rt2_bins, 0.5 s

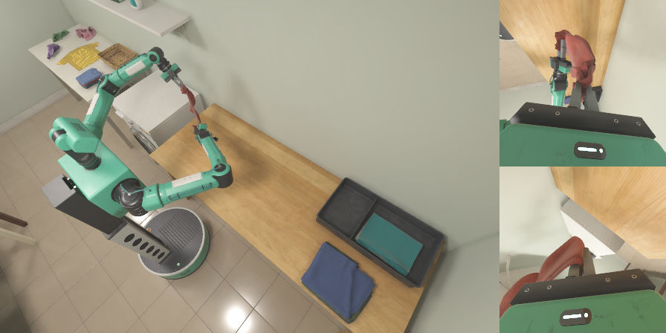R 642 56 241, 31 83 -45, -67 -14 -73, 4. L 682 128 520, 14 -52 -85, 94 -21 28, 7. Base. Camera 143 -981 1415, 35 41 -84, 66 -75 -8

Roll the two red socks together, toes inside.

0 128 128 128 143 163 113 254 126 123 126 131 128 130 238 128 128 128
